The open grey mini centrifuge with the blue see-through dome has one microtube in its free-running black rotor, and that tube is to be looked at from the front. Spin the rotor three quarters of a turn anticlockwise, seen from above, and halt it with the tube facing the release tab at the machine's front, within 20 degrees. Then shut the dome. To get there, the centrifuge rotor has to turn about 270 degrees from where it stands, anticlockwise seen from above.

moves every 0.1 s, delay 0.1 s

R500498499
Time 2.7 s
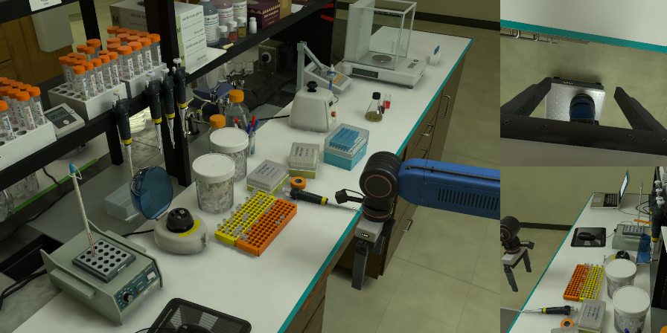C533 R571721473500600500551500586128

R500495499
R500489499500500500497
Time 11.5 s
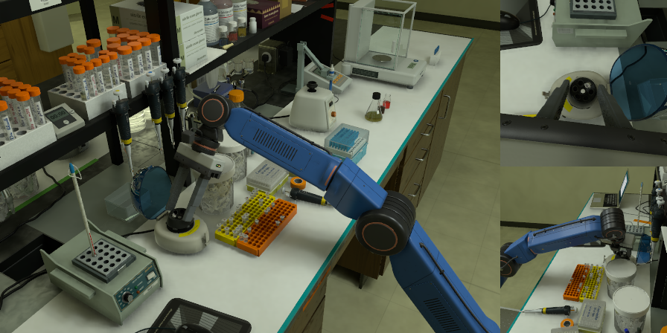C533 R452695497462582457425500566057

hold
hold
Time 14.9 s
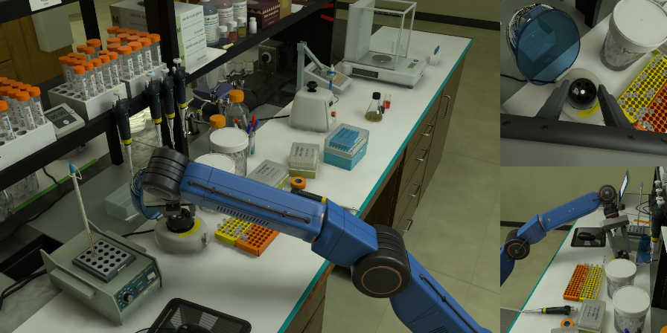C533 R453695499494582557600500510058

R501502500500486499500
R500502500500479499500
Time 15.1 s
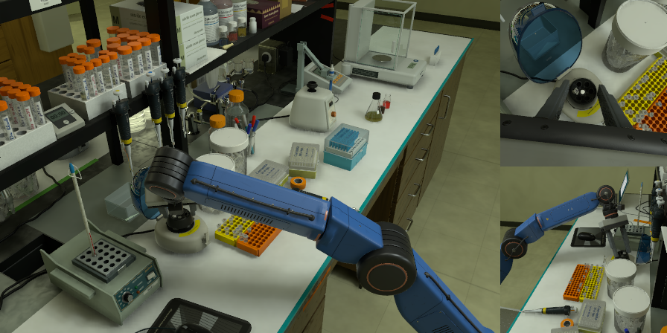C533 R453695499490582557599501516058

R500502500499473499500
R500502499499469498500
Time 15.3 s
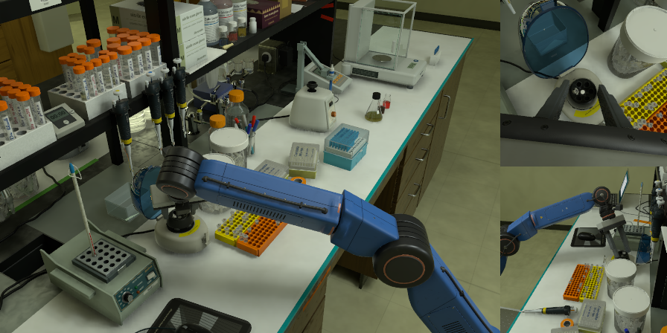C533 R453695499481581555595501532058

R500502499500467498500
R500502499500467498500
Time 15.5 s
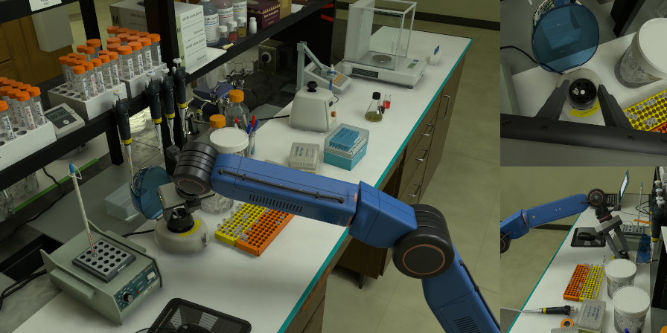C533 R452695499469581549585501552058

R500503498500467498500
R500503498500467498500
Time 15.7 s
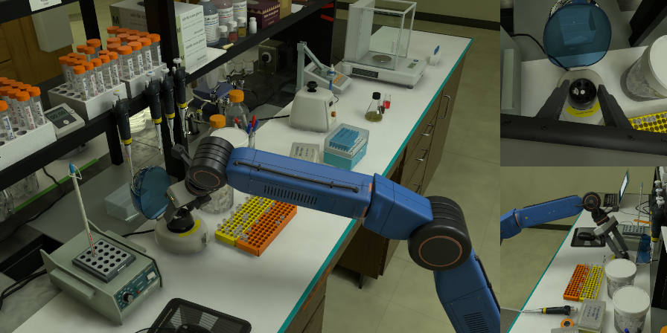C533 R452695499456581538567501574057

R500503498500467498500
R500503498500467498507
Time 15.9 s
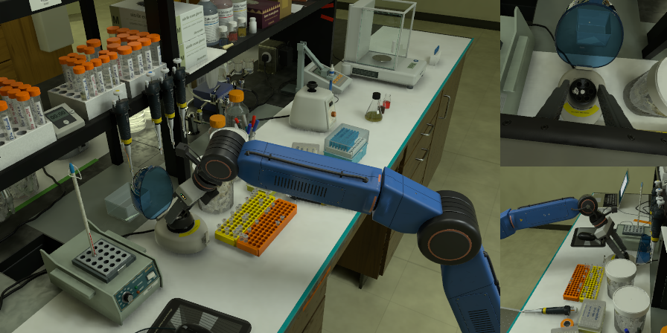C533 R452695499450581530553501585057

R500503498501467499500
R500503497501467499500
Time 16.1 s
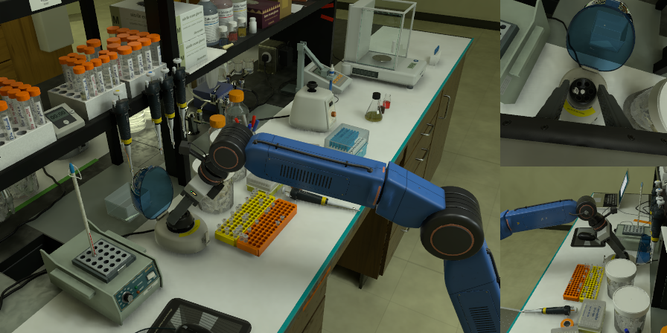C533 R451695498444582515526501597057

R500503497501467499500
R500503497501467499500
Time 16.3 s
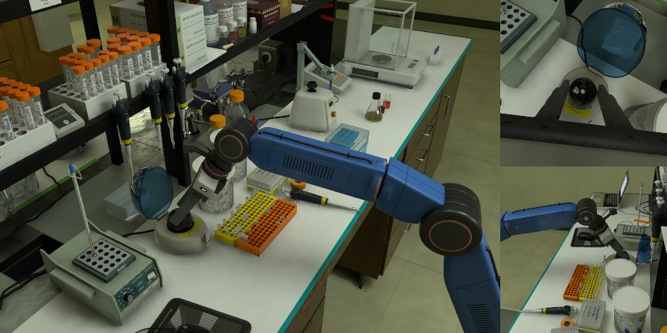C533 R452695498442582505509500600057

R500502497500466499500
R500502497500466500500
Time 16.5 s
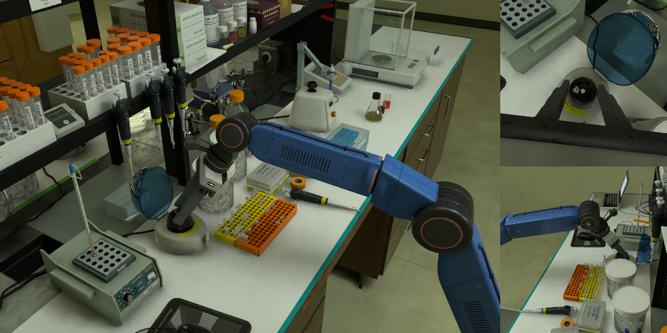C533 R452695497444582488480500598057

R499502497500467500500
R499502496501468500500
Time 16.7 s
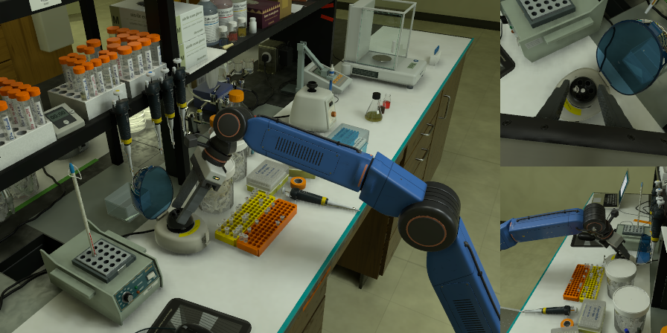C533 R452695497447582478463501593057

R499502496500469500500
R499502496500474501500
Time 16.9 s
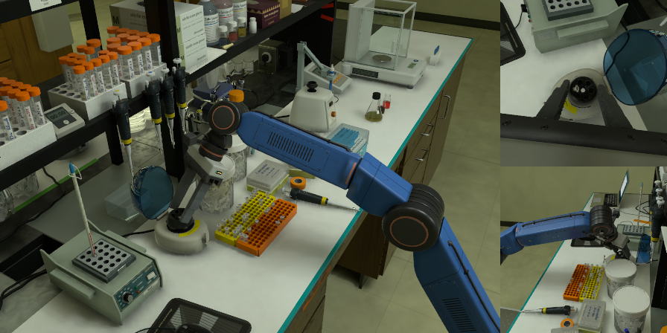C533 R452695497453582468444500583057

R499502497499480501500
R499502497500488500500
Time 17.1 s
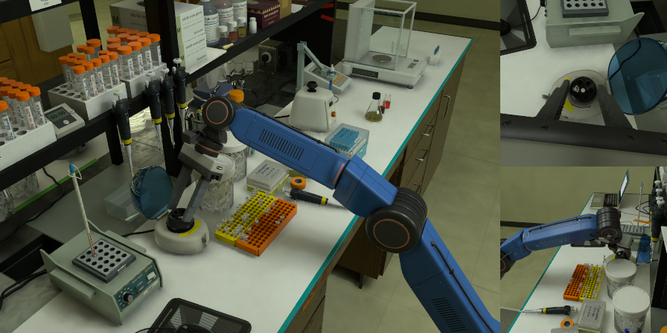C533 R452695497459582461431500572056

R499502497500493500509
hold
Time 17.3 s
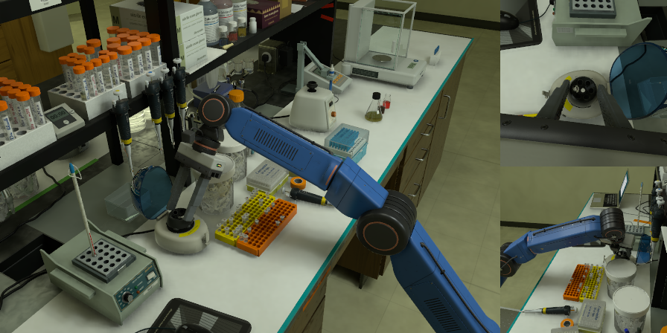C533 R453695497462582458426500567056

R499502497
hold
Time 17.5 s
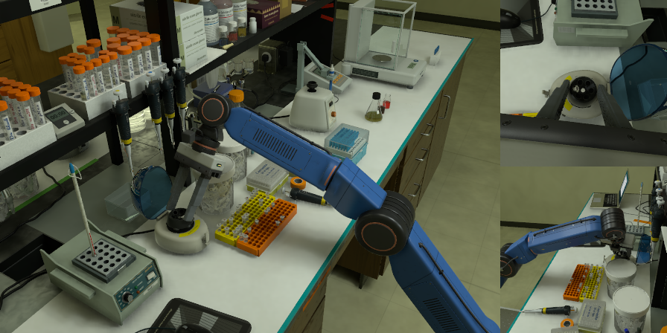C533 R453695497462582457425500566056

hold
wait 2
R499502497500500500520
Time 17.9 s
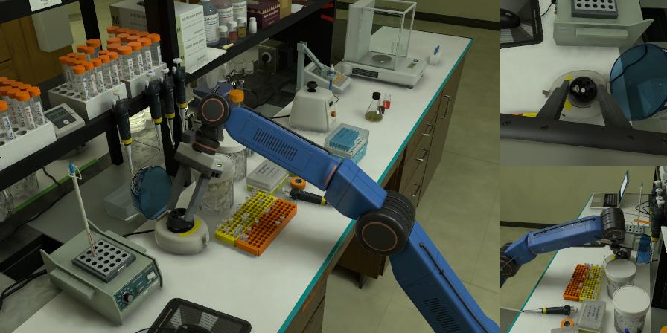C533 R453695497462582457425500566057

hold
hold
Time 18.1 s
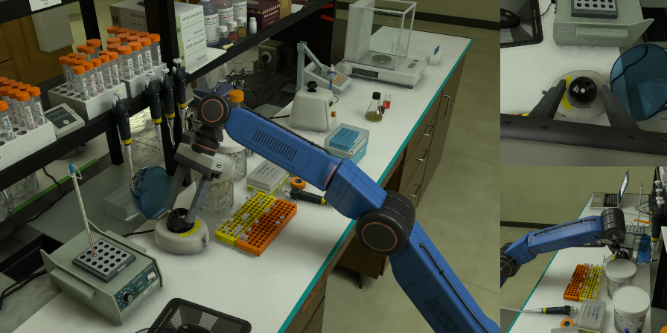C533 R452696497462582457425500566077

hold
R501495500
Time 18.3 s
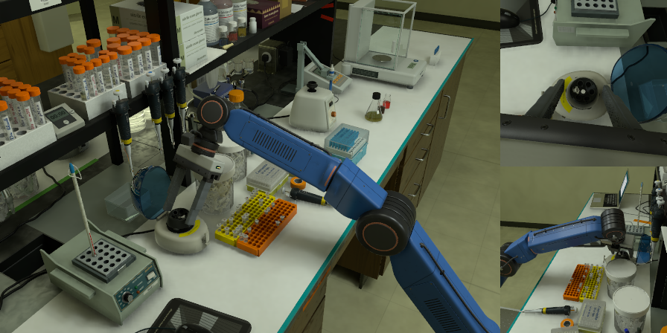C533 R452696496462582457425500566077

R501491499499502501500
R501484500498507502500
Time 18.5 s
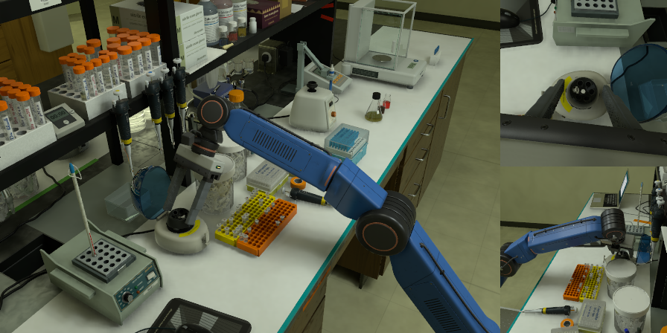C533 R452696496462582457425500566077

R501476500498515502500
R500470501498522503475
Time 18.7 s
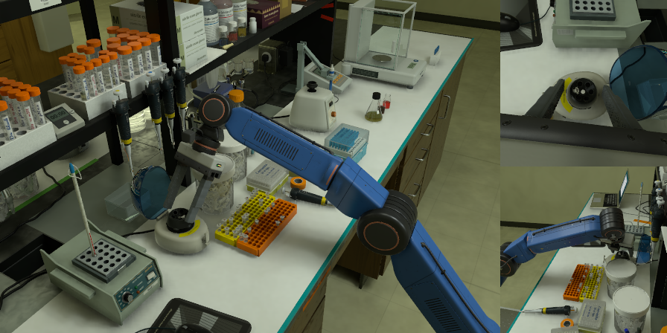C533 R452694496460581458428500569077

R500467501498527504500
R499467503498530505460
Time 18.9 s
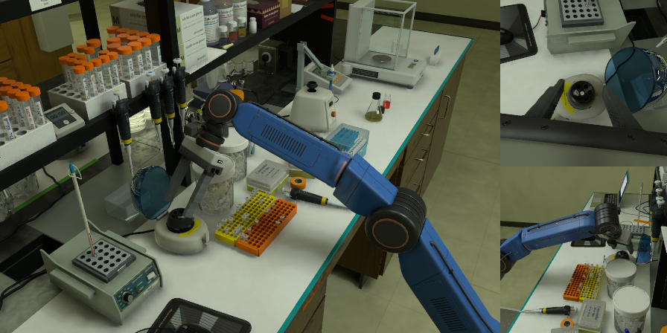C533 R452688497453580463438500579077

R498468503498532506460
R497470504499532506463
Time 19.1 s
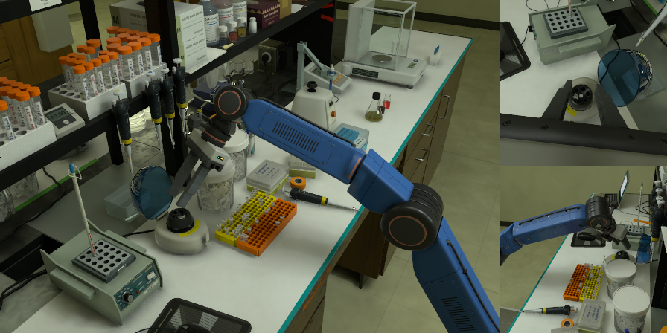C533 R452682497444578472456500590037

R496471504500532506500
R494472506501532506500
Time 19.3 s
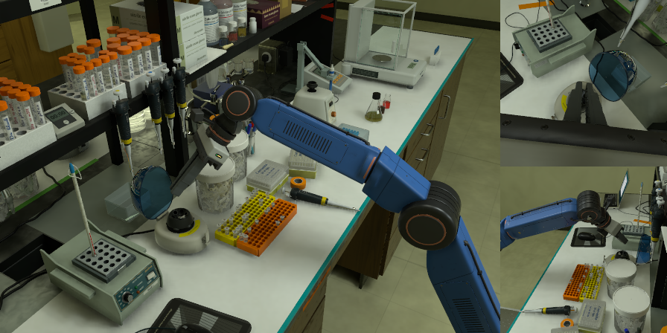C533 R451676498436575484477501597000

R492472507501532506500
R489473509502532506500
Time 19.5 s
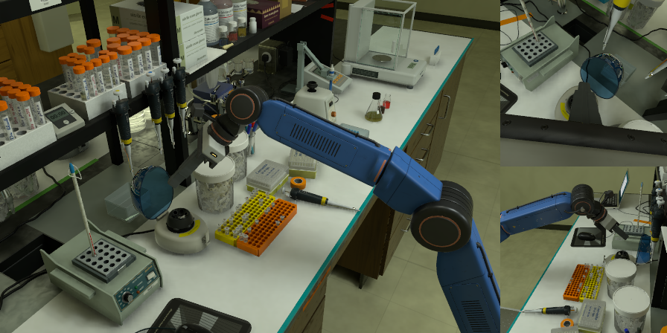C533 R450670500430572503504500600000

R484475511503532506500
R479479514503529506500
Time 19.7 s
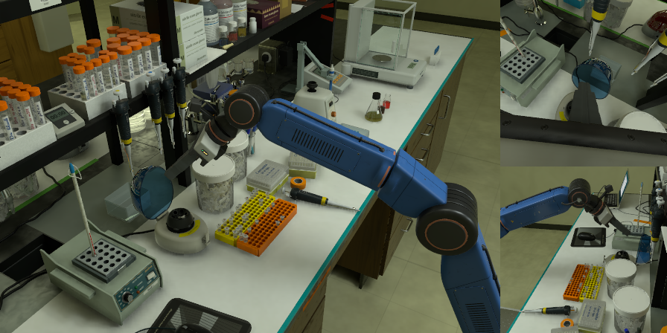C533 R448666501430570514520500598000

R473485518503525506500
R472492519503518505500
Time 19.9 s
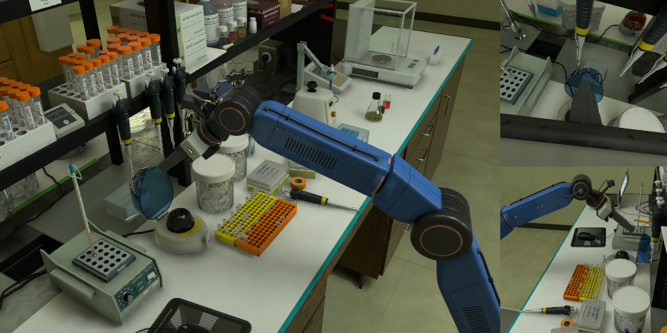C533 R443661505432566533544500590000

R475498517503509504500
R481501513
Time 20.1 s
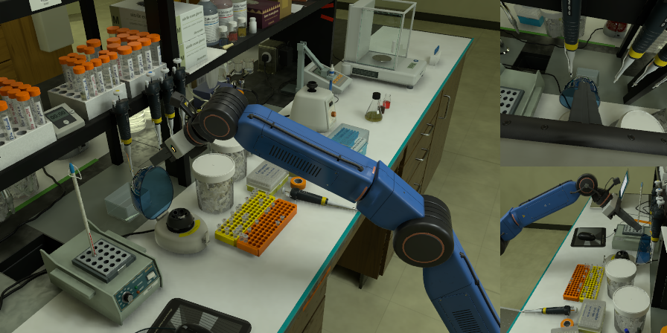C533 R437660509435563541554500584000

R487502510502501501500
R492501505
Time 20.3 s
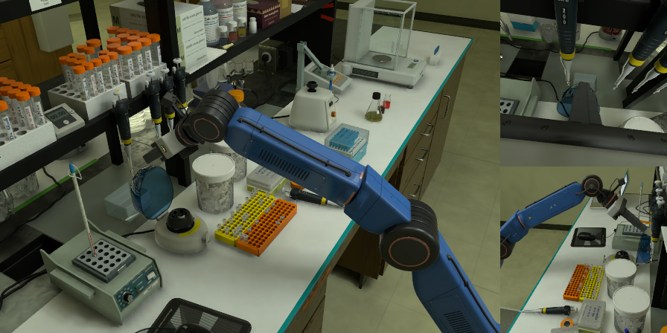C533 R434661511434562542554500584000

hold
R500497500500500501500
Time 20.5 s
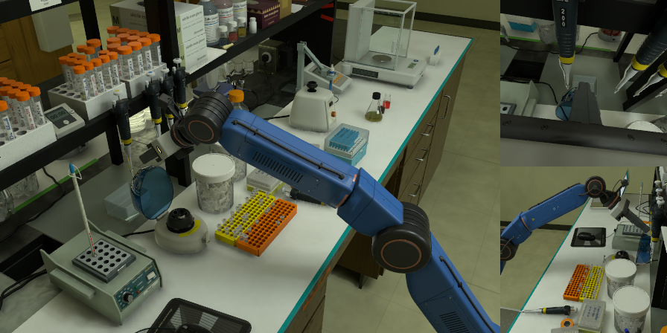C533 R432662512434562543555499584000

hold
hold
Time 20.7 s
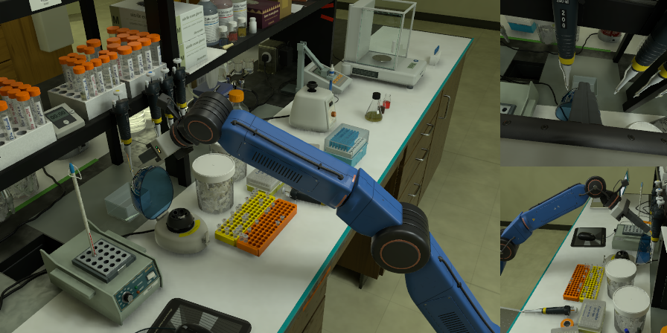C533 R432661512434562543555500584000

hold
hold
hold
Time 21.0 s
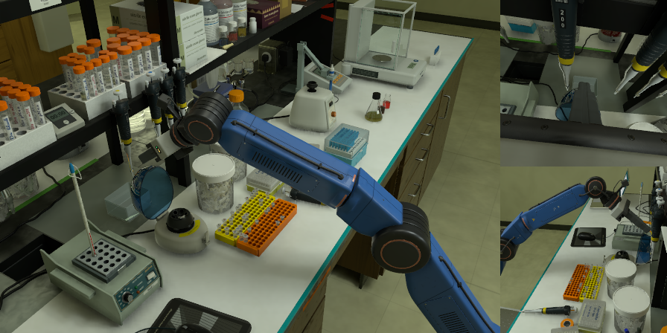C533 R431662512434562543555500584000

R501497498
hold
hold
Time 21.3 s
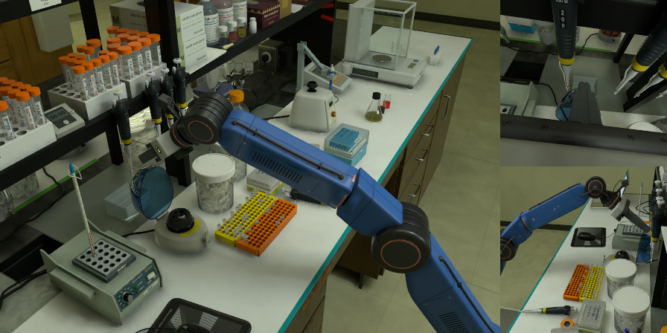C533 R431661512434562543555500584000

hold
R500503500
R499507501
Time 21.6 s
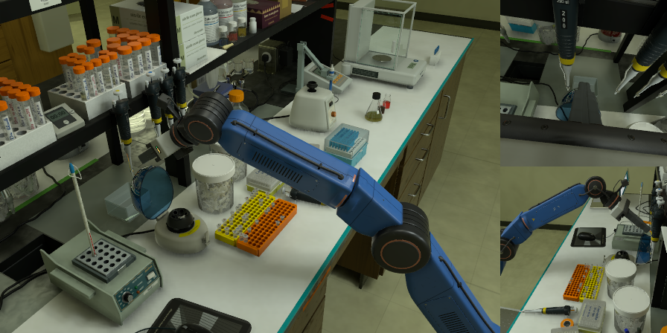C533 R431661512434562543555500584000

R501507499
R505504497
